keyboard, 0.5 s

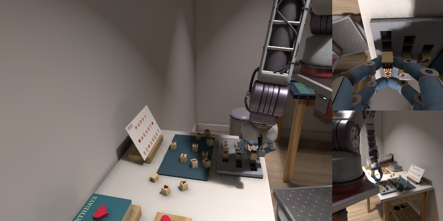R 255 420 632, 11 86 49, -97 0 23, 13, tips 18 -14 147, 18 15 146, -18 6 143, -18 -7 143. Base. Camera 491, -2 40 92, 100 6 0

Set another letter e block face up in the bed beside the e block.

> d2 f10 s1 k1 x12
